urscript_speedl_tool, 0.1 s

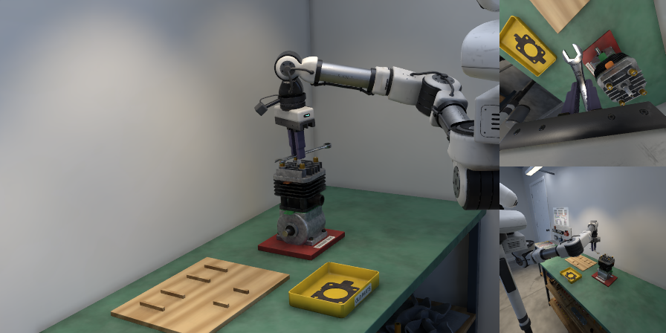R 101 385 1631, 7 100 7, -51 -2 86, 13. Base. Camera 680, -1 25 97, 100 6 0

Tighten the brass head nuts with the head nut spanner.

speedl(in_tool([-0.241, 0.115, 0.028, 0.02, -0.04, 0.23]), a=5)
rq_move(255)
set_base([0.000, 0.000, 0.00])
